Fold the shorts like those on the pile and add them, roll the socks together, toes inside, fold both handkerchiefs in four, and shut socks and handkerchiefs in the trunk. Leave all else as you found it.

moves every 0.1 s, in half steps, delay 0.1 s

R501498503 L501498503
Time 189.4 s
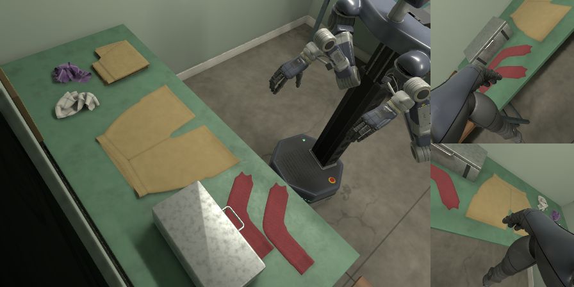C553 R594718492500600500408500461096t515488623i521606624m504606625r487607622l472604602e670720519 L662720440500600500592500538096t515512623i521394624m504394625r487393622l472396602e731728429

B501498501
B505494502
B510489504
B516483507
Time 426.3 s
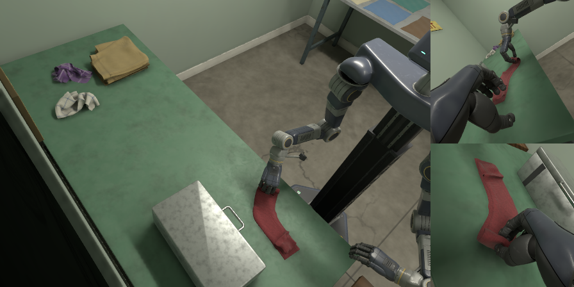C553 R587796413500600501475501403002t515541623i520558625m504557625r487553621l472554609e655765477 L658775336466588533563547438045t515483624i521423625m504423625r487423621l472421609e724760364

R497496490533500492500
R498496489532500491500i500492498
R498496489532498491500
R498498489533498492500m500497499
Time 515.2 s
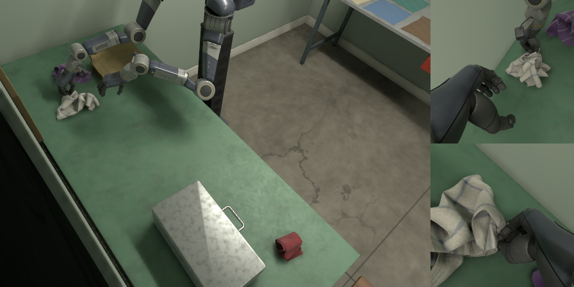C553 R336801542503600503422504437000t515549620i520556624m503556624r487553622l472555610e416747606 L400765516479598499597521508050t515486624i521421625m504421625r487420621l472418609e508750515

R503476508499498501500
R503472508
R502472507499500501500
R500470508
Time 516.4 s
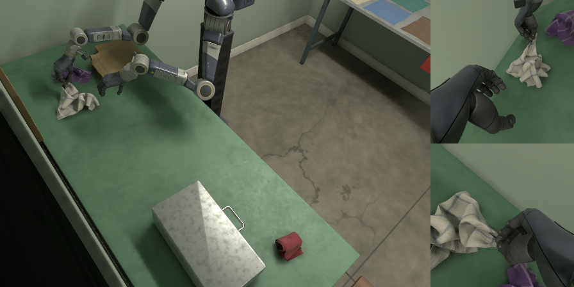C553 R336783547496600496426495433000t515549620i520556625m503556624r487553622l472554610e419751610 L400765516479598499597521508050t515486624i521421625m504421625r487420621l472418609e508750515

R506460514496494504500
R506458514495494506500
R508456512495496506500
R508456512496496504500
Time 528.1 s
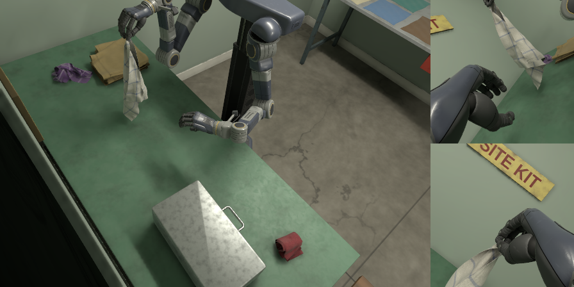C553 R431685511462574445458433439000t515549620i520556625m503556624r487553622l472554610e463741557 L492755464437574523570567474040t515480624i521426625m504425625r487425621l473423609e580762502

hold
hold
hold
hold
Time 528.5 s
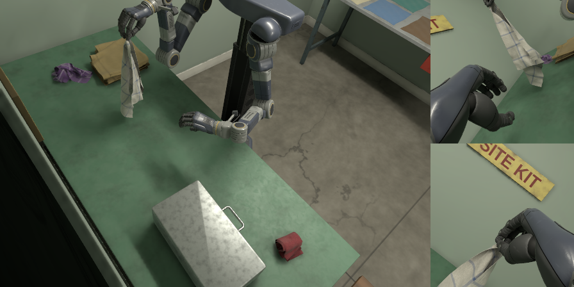C553 R431685511462574445458433439000t515549620i520556625m503556624r487553622l472554610e463741557 L492755464437574523570567474040t515480624i521426625m504425625r487425621l473423609e580762502

hold
hold
hold
hold
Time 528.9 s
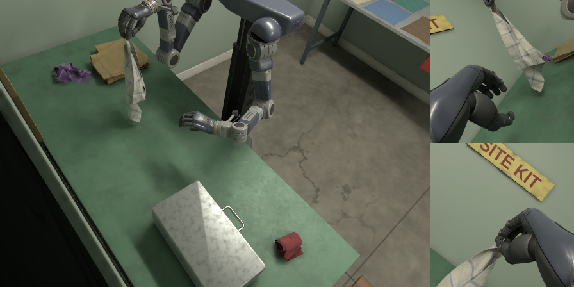C553 R431685511462574445458433439000t515549620i520556625m503556624r487553622l472554610e463741557 L492755464437574523570567474040t515480624i521426625m504425625r487425621l473423609e580762502

hold
hold
hold
hold
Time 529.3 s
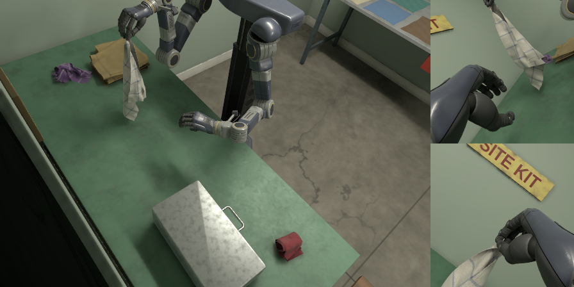C553 R431685511462574445458433439000t515549620i520556625m503556624r487553622l472554610e463741557 L492755464437574523570567474040t515480624i521426625m504425625r487425621l473423609e580762502

hold
hold
hold
hold
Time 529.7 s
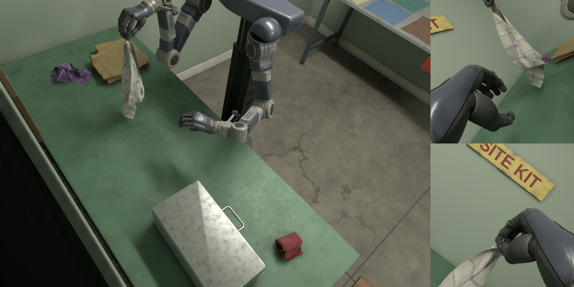C553 R431685511462574445458433439000t515549620i520556625m503556624r487553622l472554610e463741557 L492755464437574523570567474040t515480624i521426625m504425625r487425621l473423609e580762502

hold
hold
hold
hold
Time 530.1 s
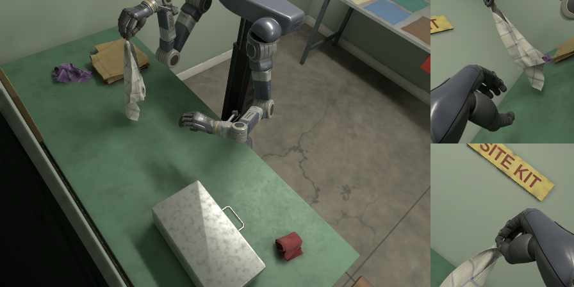C553 R431685511462574445458433439000t515549620i520556625m503556624r487553622l472554610e463741557 L492755464437574523570567474040t515480624i521426625m504425625r487425621l473423609e580762502

hold
hold
hold
hold
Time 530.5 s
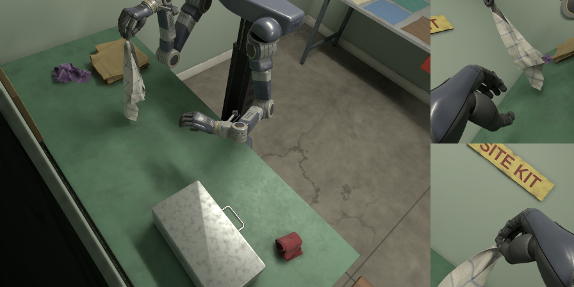C553 R431685511462574445458433439000t515549620i520556625m503556624r487553622l472554610e463741557 L492755464437574523570567474040t515480624i521426625m504425625r487425621l473423609e580762502

hold
hold
hold
hold
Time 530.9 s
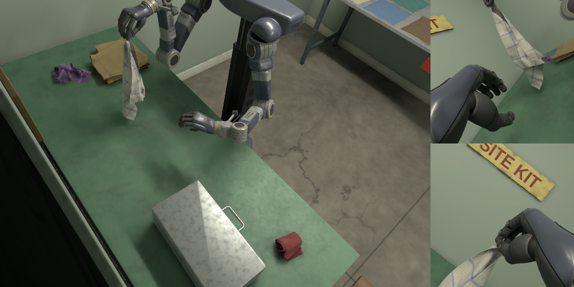C553 R431685511462574445458433439000t515549620i520556625m503556624r487553622l472554610e463741557 L492755464437574523570567474040t515480624i521426625m504425625r487425621l473423609e580762502

hold
hold
hold
hold
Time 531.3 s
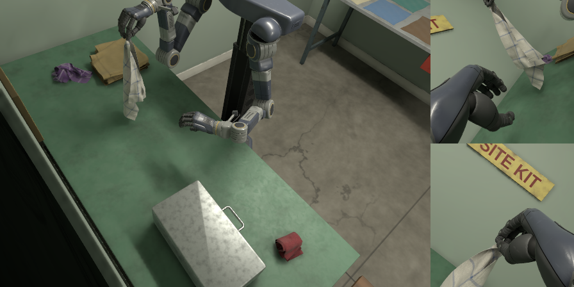C553 R431685511462574445458433439000t515549620i520556625m503556624r487553622l472554610e463741557 L492755464437574523570567474040t515480624i521426625m504425625r487425621l473423609e580762502

hold
hold
hold
hold
